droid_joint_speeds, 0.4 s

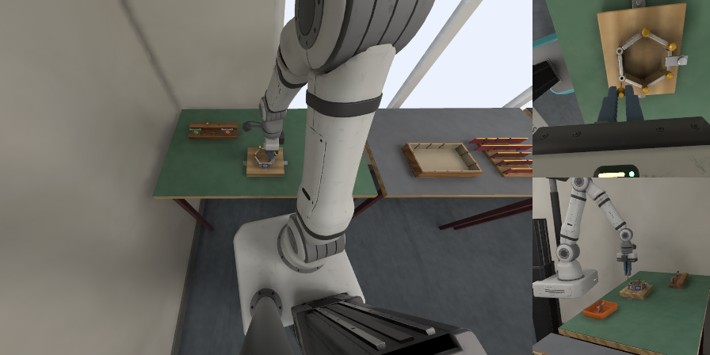R joints -4 13 135 0 33 -74, 416 24 127, 0 0 -100, 98 -21 0, 11. Torso joints 491. Base. Camera -12 136 706, 49 -10 -87, -21 -98 0

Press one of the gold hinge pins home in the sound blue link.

[-0.01, 0.04, 0.01, 0.00, -0.05, 0.01, 1.00, 0.000, 0.000, 0.000, 0.000]
